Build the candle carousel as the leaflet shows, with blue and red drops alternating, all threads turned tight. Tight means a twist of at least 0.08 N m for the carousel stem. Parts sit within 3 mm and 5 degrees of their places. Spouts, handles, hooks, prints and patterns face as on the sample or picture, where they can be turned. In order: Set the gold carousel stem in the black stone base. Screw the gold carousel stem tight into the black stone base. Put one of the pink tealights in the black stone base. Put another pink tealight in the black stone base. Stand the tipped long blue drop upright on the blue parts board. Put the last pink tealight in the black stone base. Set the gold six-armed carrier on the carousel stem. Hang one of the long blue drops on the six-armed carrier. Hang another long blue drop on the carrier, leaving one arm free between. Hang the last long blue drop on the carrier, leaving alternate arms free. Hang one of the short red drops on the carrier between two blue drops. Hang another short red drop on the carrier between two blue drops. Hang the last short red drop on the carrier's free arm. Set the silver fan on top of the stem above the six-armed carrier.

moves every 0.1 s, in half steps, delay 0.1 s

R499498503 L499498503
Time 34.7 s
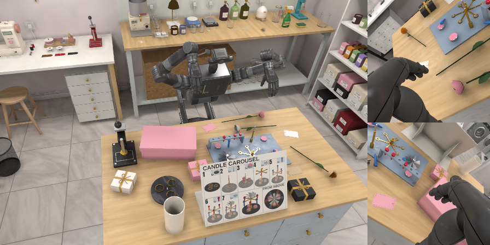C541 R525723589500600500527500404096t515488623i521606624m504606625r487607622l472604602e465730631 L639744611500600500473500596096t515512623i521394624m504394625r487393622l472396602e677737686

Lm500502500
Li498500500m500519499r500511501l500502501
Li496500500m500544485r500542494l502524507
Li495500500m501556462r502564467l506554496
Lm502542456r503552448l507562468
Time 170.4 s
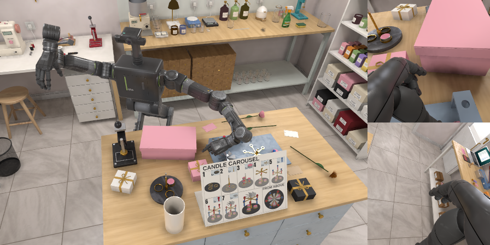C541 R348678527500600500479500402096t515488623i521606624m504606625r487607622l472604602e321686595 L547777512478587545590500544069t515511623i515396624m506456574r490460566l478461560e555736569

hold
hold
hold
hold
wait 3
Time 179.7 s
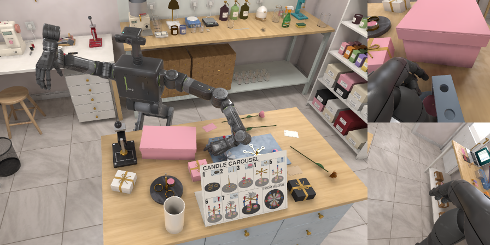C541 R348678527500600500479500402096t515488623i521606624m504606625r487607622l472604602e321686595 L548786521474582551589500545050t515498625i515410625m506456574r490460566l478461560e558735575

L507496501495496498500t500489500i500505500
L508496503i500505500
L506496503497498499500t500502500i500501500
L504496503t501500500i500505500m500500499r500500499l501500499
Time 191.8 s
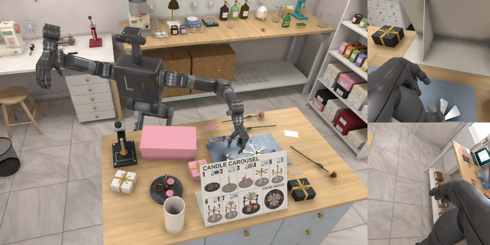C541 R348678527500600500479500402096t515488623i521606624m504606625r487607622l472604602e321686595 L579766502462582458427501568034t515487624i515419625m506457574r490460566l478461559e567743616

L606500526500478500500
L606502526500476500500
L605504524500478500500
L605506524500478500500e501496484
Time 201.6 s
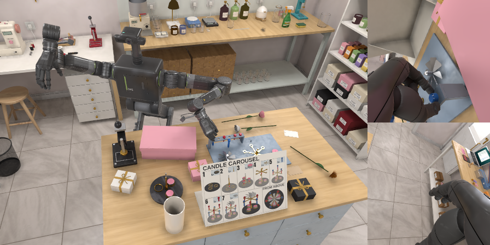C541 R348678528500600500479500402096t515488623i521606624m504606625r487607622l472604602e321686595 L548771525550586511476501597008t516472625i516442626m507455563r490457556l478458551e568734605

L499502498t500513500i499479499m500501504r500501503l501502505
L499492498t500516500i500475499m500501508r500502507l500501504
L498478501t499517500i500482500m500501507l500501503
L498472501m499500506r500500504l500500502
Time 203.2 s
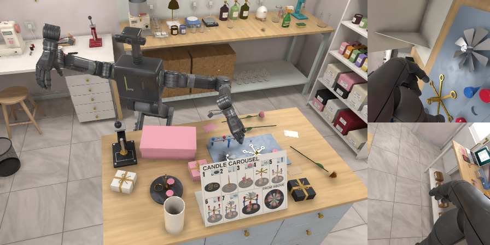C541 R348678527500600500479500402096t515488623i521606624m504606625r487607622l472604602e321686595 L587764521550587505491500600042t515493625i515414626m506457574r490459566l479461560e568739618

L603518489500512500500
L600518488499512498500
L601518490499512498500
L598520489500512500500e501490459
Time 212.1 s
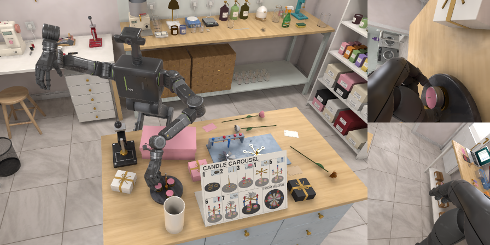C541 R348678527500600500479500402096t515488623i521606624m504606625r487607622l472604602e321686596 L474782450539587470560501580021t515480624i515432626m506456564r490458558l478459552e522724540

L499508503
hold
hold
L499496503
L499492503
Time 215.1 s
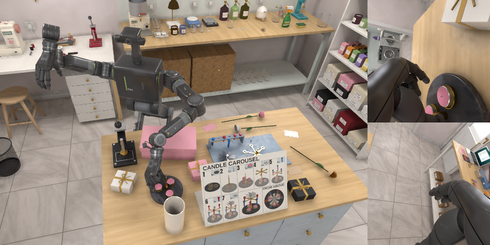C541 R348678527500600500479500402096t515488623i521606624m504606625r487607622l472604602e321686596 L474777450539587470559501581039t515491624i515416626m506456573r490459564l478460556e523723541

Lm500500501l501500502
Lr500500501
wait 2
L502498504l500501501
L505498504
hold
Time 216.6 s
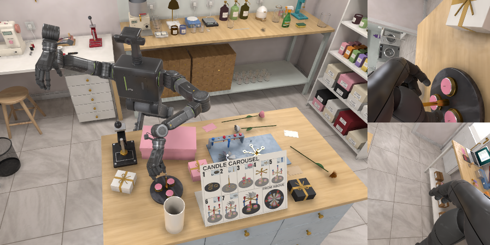C541 R348678527500600500479500402096t515488623i521606624m504606625r487607622l472604602e321686596 L478768460538588472557501582030t515485624i515422626m506456574r490460566l478461559e531718546

L591472563507488510500i501504499l501500500
L596480558507488510500t501494499i501508498m500500497r500500498l501499498
L600486554507488510500t500499500i500500499m500500501r500500501l501500500
L601490551507490510500i499497500m500500501r500500501
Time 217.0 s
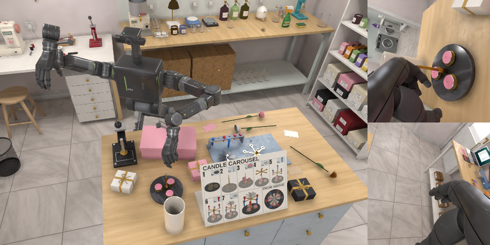C541 R348678527500600500479500402096t515488623i521606624m504606625r487607622l472604602e321686595 L495762474534591478551502586024t515482624i516428625m506456574r490460565l479461559e547718560

L603494550506490511500i499496501
L602496548505488509500
L605498545506488508500
L604498543507490510500
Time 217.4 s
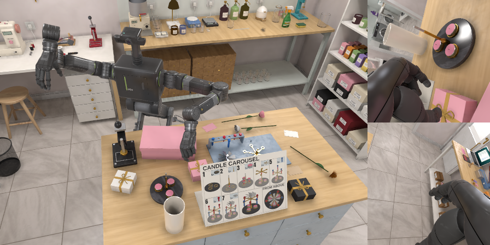C541 R348678527500600500479500402096t515488623i521606624m504606625r487607622l472604602e321686595 L517761484529594484544502590025t515481624i515425625m506456574r490460566l479461559e559723576

L605502540506490511500
L606502539505488509500
L607504537505488509500
L607504532505490509500
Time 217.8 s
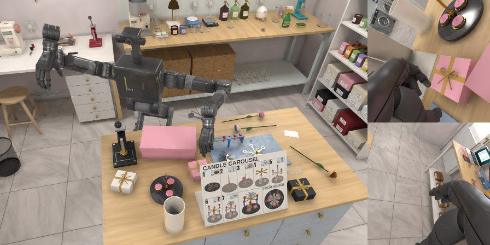C541 R348678527500600500479500402096t515488623i521606624m504606625r487607622l472604602e321686595 L539762492523597490537501593025t515482624i515425625m506456574r490460566l479461559e565728591

L608506529503490510500
L608506529503488510500
Re500498500 L606506530503488510500e504516525
L606506530503490510500
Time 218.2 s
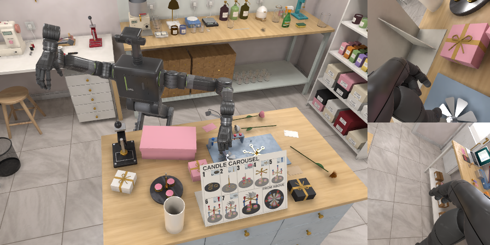C541 R348678527500600500479500402096t515488623i521606624m504606625r487607622l472604602e321686595 L562764499516598494529501596025t515482624i515425625m506456574r490460566l479461559e567731600

L608506529503490510500
L609510531503488510500
L608510529503488510500
L606512530503490510500
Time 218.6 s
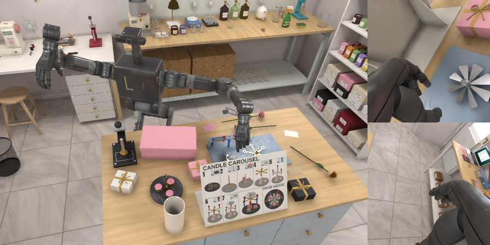C541 R348678527500600500479500402096t515488623i521606624m504606625r487607622l472604602e321686596 L584766505509600497521501598025t515482624i515425625m506456574r490460566l479461559e568732602

L602516528503490510500
L594520525504490507500
L571522519503492505500
L545520513501494502500
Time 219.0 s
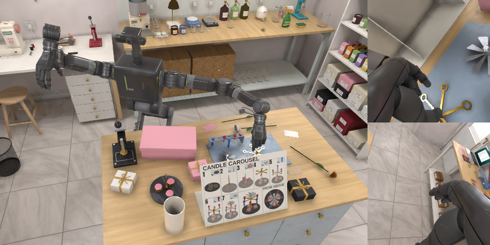C541 R348678527500600500479500402096t515488623i521606624m504606625r487607622l472604602e321686596 L606770511501600500514500599025t515482624i515425625m506456574r490460566l479461559e567730596

L522512507
L506502503
hold
L498496501500500500500
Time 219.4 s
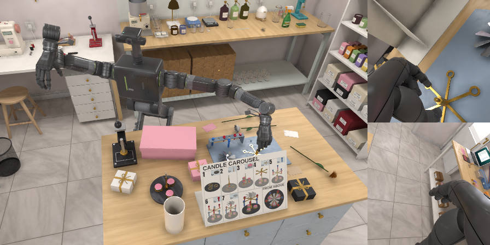C541 R348678527500600500479500402096t515488623i521606624m504606625r487607622l472604602e321686596 L612773513500600500512500599025t515482624i515425625m506456574r490460566l479461559e566729592

hold
hold
L496498502
hold
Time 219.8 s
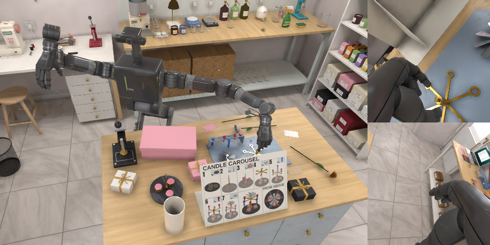C541 R348678527500600500479500402096t515488623i521606624m504606625r487607622l472604602e321686596 L612773513500600500512500599025t515482624i515425625m506456574r490460566l479461559e566729592

hold
L501510502t500494500i500505500
L503522501
L501526502i500505500
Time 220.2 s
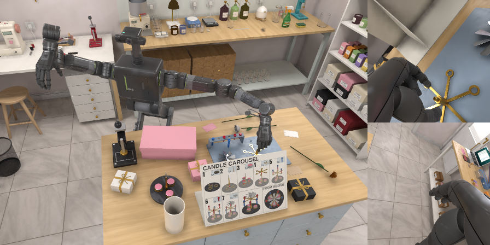C541 R348678527500600500479500402096t515488623i521606624m504606625r487607622l472604602e321686596 L613774513500600500512500599022t515479624i515427625m506456574r490460566l479461559e566729592

L499524503t500496500i500505500
L499520503t500496500i500505500
L498518501t500496500i500505500
Lt500496500i500505500
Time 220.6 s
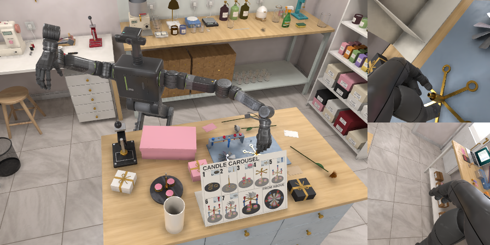C541 R348678527500600500479500402096t515488623i521606624m504606625r487607622l472604602e321686596 L613780513500600500512500599014t515474624i515433625m506456574r490460566l479461559e565729592

L498502501t500496500i500505500
Lt500496500i500506500
Lt500496500i501506500
Lt500496500i501506500
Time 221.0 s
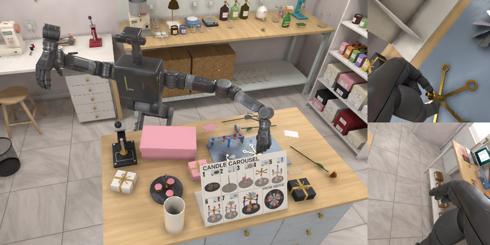C541 R348678527500600500479500402096t515488623i521606624m504606625r487607622l472604602e321686596 L613781513500600500512500599006t515469624i515439626m506456574r490460566l479461559e565729591

Lt500496500i500503500
Lt500496499i500505498m500500499r500500499
L496494502t501491497i502510496m500500497r500500497l500499498
L493476499t501487496i502514495l500500497
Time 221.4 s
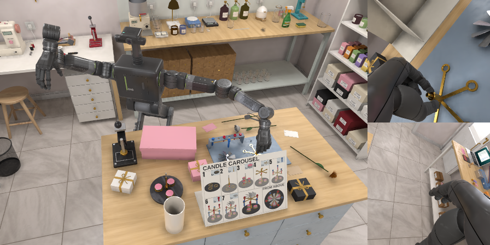C541 R348678527500600500479500402096t515488623i521606624m504606625r487607622l472604602e321686596 L613781513500600500512500599004t515468625i516441626m506456574r490460566l479461559e565729591

L487454498t501487496i502512496m500500497r500500497
L466434491500502500500t501486496i502513496m500500497r500500497l501500498
L442424485500504500500m500500497r500500497l501499498
L422428480500506500500t502487496m500500497r500500497l501499498
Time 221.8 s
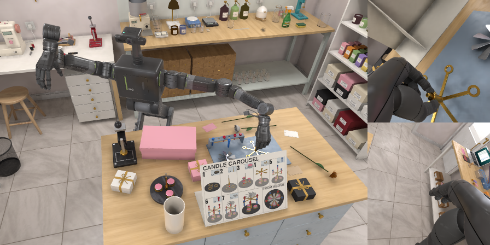C541 R348678527500600500479500402096t515488623i521606624m504606625r487607622l472604602e321686596 L609771511500600500513500599002t514467624i516443626m506456570r490460562l479461556e566729594

L411438477500506500500
L405450473500506500500m500500497r500499497l500500498
L401456470500506500500
L399462471500508500500
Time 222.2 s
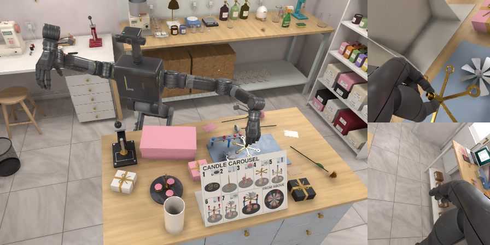C541 R348678527500600500479500402096t515488623i521606624m504606625r487607622l472604602e321686596 L590759506500600500517500599002t514467624i516443626m506456567r490459559l479460554e567730598

L397464471501508502500t503487496m500500497r500499498l500499498
L397468471501506502500
L394470470500506500500
L397474471500506500500m500499498r499499499l500499499
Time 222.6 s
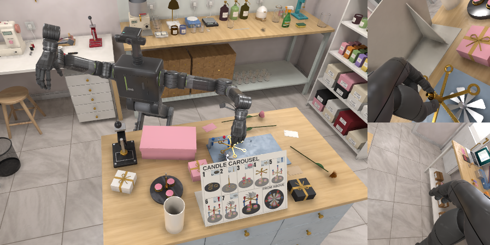C541 R348678527500600500479500402096t515488623i521606624m504606625r487607622l472604602e321686596 L569753500500600500521500598002t515467624i516443626m507456564r490458557l478459551e567729596

L394476470500508500500
L397478471501508502500
Re500502500 L397478466500508500500e485476458
L402478454500506500500
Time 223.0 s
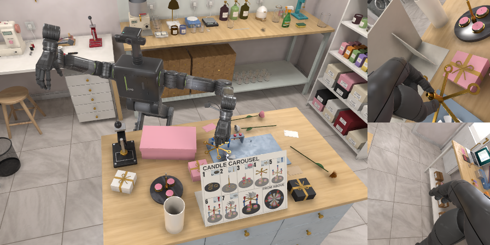C541 R348678527500600500479500402096t515488623i521606624m504606625r487607622l472604602e321686595 L547748493500600501527499596003t515467624i516443626m507455563r490458556l478458551e565726589

L407474443498506501500
L411482438500508500500
L413482437498508501500
L410482436498506501500
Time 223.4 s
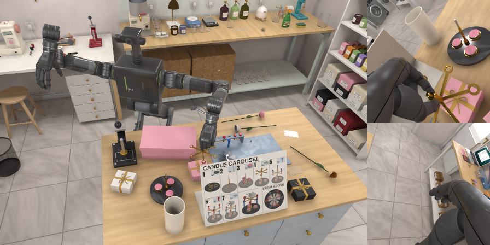C541 R348678527500600500479500402096t515488623i521606624m504606625r487607622l472604602e321686595 L528744481500600500532499595003t515467624i516443626m507455563r490458556l478458551e559720577

L409482439500506500500
L409482439500506500500
L409484439498506501500e436472434
L410488441498508501500e431474437
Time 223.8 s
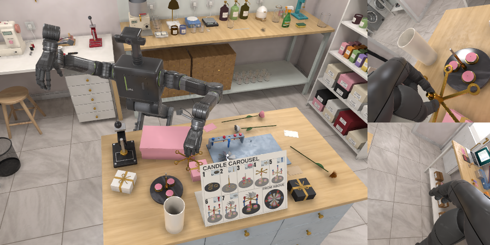C541 R348678527500600500479500402096t515488623i521606624m504606625r487607622l472604602e321686595 L510742468500600501536499593003t515467624i516443626m507455563r490458556l478458551e548714561

L410490441497508499500
L415498441499506498500
L421502444500506500500
L440512459
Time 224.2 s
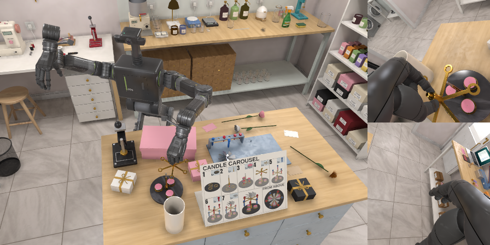C541 R348678527500600500479500402096t515488623i521606624m504606625r487607622l472604602e321686595 L492741455500600501541499591003t515467624i516443626m507455563r490458556l478458551e532710548

L464518478497502499500
L486512491
hold
hold
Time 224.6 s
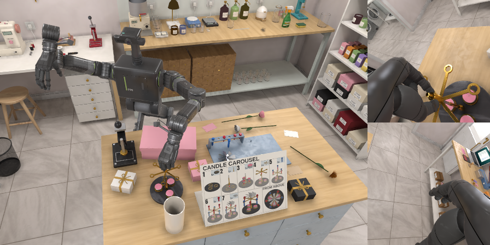C541 R348678527500600500479500402096t515488623i521606624m504606625r487607622l472604602e321686595 L485744450500600500542500591003t515467624i516443626m507455563r490458556l478458551e523711543

hold
hold
L499498503498496501500
L500498504497490504500
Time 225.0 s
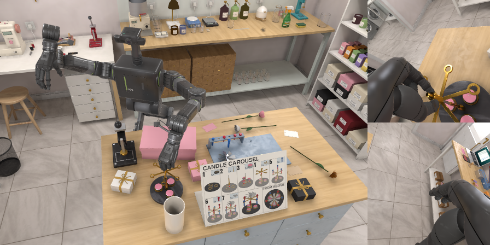C541 R348678527500600500479500402096t515488623i521606624m504606625r487607622l472604602e321686595 L485744450500600500542500591003t515467624i516443626m507455563r490458556l478458551e523711543

L501498506497488504500
L502500504496490502500
L501508502
L499516503
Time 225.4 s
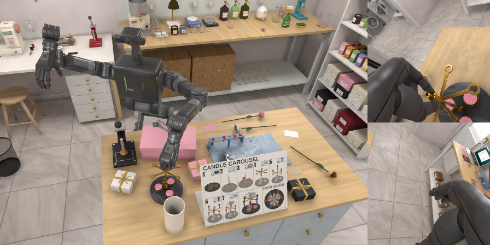C541 R348678527500600500479500402096t515488623i521606624m504606625r487607622l472604602e321686595 L485745450498600498535503594003t515467624i516443626m507455563r490458556l478458551e525711544

L499524503
L499526503e505508502
L499522503e503506501
L499518503e503506501
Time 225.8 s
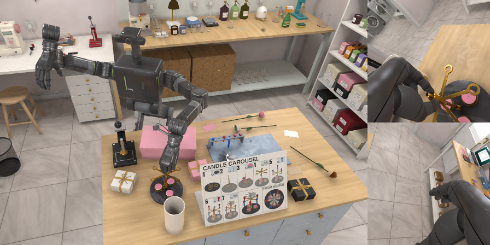C541 R348678527500600500479500402096t515488623i521606624m504606625r487607622l472604602e321686595 L485750450498600498535503594003t515467624i516443626m507455563r490458556l478458551e526713544

L500516504500498500500e502506499
L499510503
L499506503
L499502503
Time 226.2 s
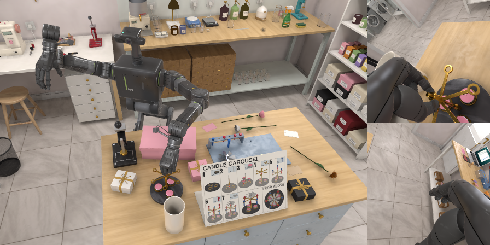C541 R348678527500600500479500402096t515488623i521606624m504606625r487607622l472604602e321686595 L485754450498600498534503594003t515467624i516443626m507455563r490458556l478458551e527714544

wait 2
Lt501493498i501506498
L499498503500498500500t500501500i500501500
Li500499500
Lt500502500i500498500
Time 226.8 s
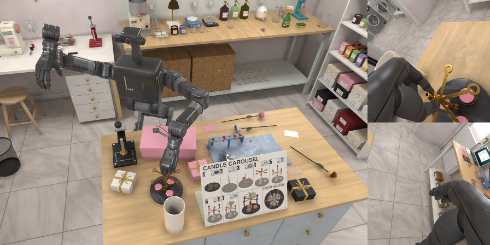C541 R348678527500600500479500402096t515488623i521606624m504606625r487607622l472604602e321686595 L485754450498600498533503594005t515468624i516442626m507455563r490458556l478458551e527714544

Lt500502500i500498500
Lt500503500i499497500
Lt500507500i499491500m500501504r500500503l500501503
L501496502t500512500i499486499r500501504
L501484502t500511500i500487499m500501508r501503504l501502506
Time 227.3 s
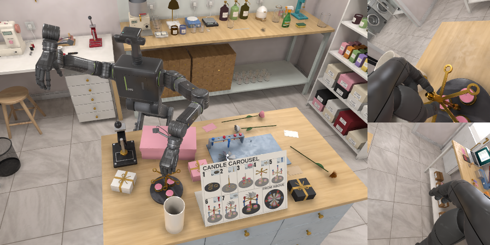C541 R348678527500600500479500402096t515488623i521606624m504606625r487607622l472604602e321686595 L485754450498600498533503594010t515472625i515437626m507455563r490458557l478458551e527714544

L499472503t500507500m500500505r500501505l501501503
L497464504t500502500m500500506r500501505l500500503
L500464504m500500504r500500504l500500502
L510458511500504500500
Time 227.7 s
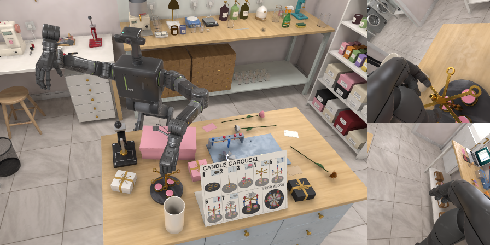C541 R348678527500600500479500402096t515488623i521606624m504606625r487607622l472604602e321686595 L485750450498600498533503594027t515482625i515425625m507456571r490460563l478460556e527713544

L525454523500508500500r500500502
L550462544501514502500l501500501
L568476561504520503500
L580492571505524504500e570512552
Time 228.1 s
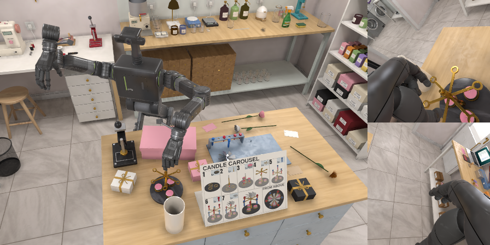C541 R348678527500600500479500402096t515488623i521606624m504606625r487607622l472604602e321686596 L490742454498600498539503592026t515482625i515424625m507456574r490460566l478460558e531711548

L583502572505526504500l500501501e566518553
L583510572505526504500e562524553
L580514571504526503500e555526553
L577516570504524503500e548522554
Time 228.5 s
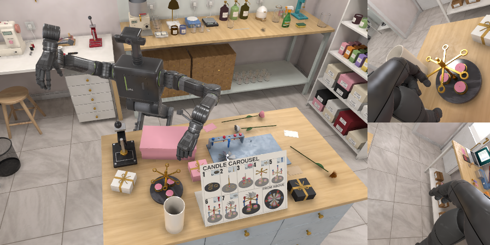C541 R348678527500600500479500402096t515488623i521606624m504606625r487607622l472604602e321686595 L507742469495600501554502584026t515482625i515425625m507456574r490460566l479461559e546715559

L580520571504524503500
L580518571505526504500
L578520572505526504500
L577522570505524502500
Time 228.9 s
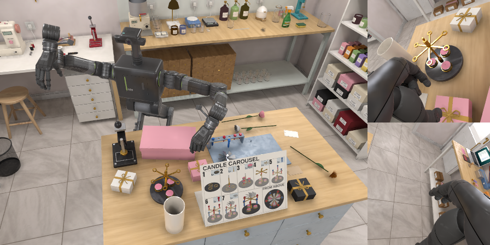C541 R348678527500600500479500402096t515488623i521606624m504606625r487607622l472604602e322686595 L524746484493600504569502573026t515482625i515425625m507456574r490460566l478461559e555720570

L577524570505524502500
L577524570505526502500
L577524570505526502500
L576526568504524500500
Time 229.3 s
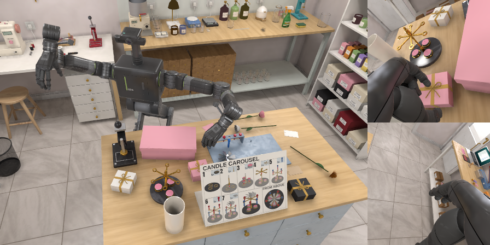C541 R348678527500600500479500402096t515488623i521606624m504606625r487607622l472604602e321686595 L541752498492599509581501559026t515482625i515425625m507456574r490460566l478461559e561724579

L577528570504524500500
L576528568505524502500
L575532567505524502500
L572534564504524500500
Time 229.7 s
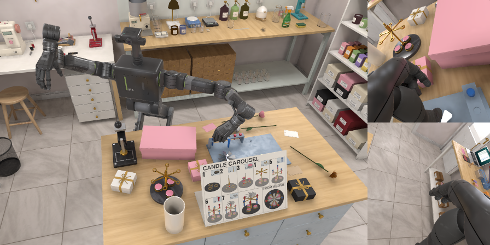C541 R348678527500600500479500402096t515488623i521606624m504606625r487607622l472604602e321686595 L557758512493599513590500544026t515482625i515425625m507456574r490460566l478461559e563727585

L565536559504522500500
L547534543504516500500
L528528528502510499500
L511516512
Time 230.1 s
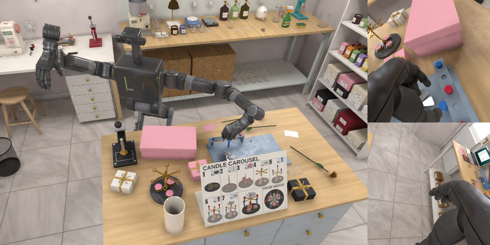C541 R348678527500600500479500402096t515488623i521606624m504606625r487607622l472604602e321686595 L571765524494598517595500531026t515482625i515425625m507456574r490460566l478461559e564728587

hold
hold
hold
hold
hold
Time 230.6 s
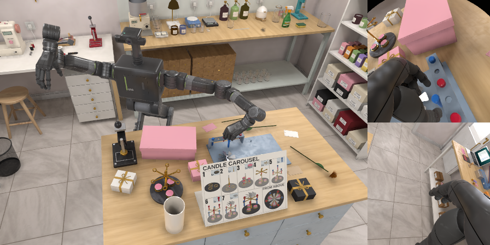C541 R348678527500600500479500402096t515488623i521606624m504606625r487607622l472604602e321686595 L573768526495598517596500529026t515482625i515425625m507456574r490460566l478461559e564728588

L495496498
hold
hold
L498498501
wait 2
L498508501501500502500t500494500i500504500
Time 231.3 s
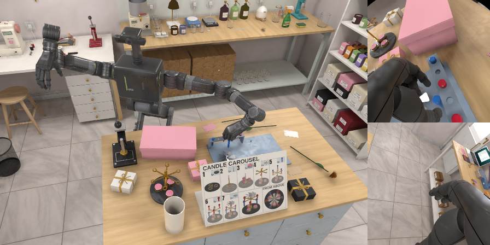C541 R348678527500600500479500402096t515488623i521606624m504606625r487607622l472604602e321686595 L573768525495598517596500529026t515482625i515425625m507456574r490460566l478461559e564728587

L496520502502500504500
L496524502502500504500i500504500
L498520501t500495500i500504500
Lt500496500i500504500
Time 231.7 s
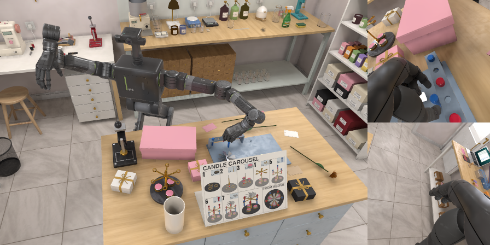C541 R348678527500600500479500402096t515488623i521606624m504606625r487607622l472604602e321686595 L572771525494598518596501529019t515477625i515428625m507456574r490460566l478461559e564729587

Lt500495500i500504500
Lt500495500i500504500
L497498504t500495500i500504500
Lt500495500i500504500
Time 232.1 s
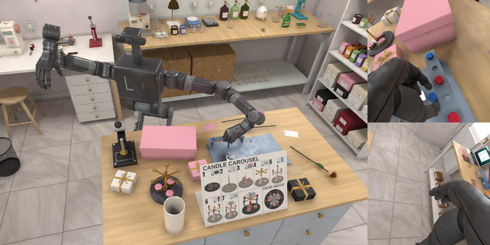C541 R348678527500600500479500402096t515488623i521606624m504606625r487607622l472604602e321686595 L572773525493598518596501529012t515471625i515433625m507456574r490460566l478461559e564729587

L498498501t500495500i500504500
Lt500495500i500504500
Lt500495500i500504500
Lt500497499i500502499
